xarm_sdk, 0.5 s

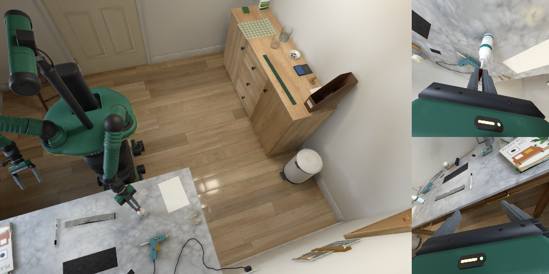R 231 -424 105, 80 18 -57, 1 -96 -29, 110. L 586 164 173, 57 29 -77, -52 85 -6, 11. Base. Camera 930 363 1617, -41 21 -89, 32 95 7
right.set_servo_cartesian([230.7, -424.3, 105.3, -153.2, -50.6, -20.6])
right.set_gripper_position(850)
left.set_servo_cartesian([586.2, 163.9, 173.2, -175.4, 39.8, -146.0])
left.set_gripper_position(88)
base.move(0.0, 0.0, 0.0)

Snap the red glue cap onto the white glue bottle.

right.set_servo_cartesian([230.6, -424.4, 105.2, -153.3, -50.7, -20.5])
left.set_servo_cartesian([585.2, 162.9, 153.0, -175.3, 39.8, -146.0])
left.set_gripper_position(1)
base.move(0.0, -0.2, 0.0)
